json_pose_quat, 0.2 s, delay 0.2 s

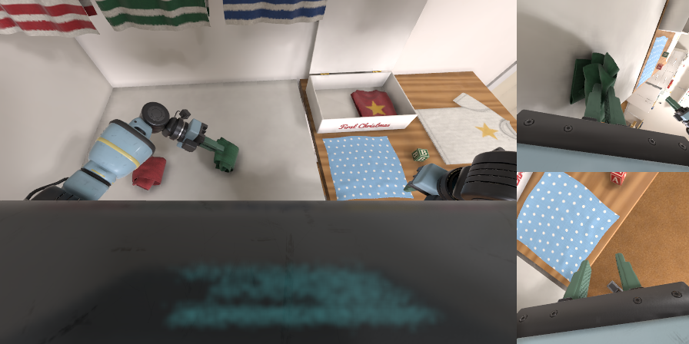R 318 -392 277, 29 -22 -93, -61 -79 0, 40. L 518 132 176, -6 -77 -64, -5 -63 77, 8. Base. Head 0 62. Camera 136 0 728, 47 0 -88, 0 -100 0
{"right": {"position": [0.318, -0.392, 0.277], "rotation": [0.058, 0.929, -0.319, 0.176], "gripper": 0.040}, "left": {"position": [0.518, 0.132, 0.176], "rotation": [0.426, 0.904, -0.036, -0.016], "gripper": 0.008}, "base": [0.000, 0.000, 0.000], "head": [0.000, 1.081]}

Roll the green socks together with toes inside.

{"right": {"position": [0.318, -0.392, 0.278], "rotation": [0.058, 0.929, -0.320, 0.176]}, "left": {"position": [0.518, 0.154, 0.161], "rotation": [0.383, 0.924, -0.025, -0.011], "gripper": 0.006}}
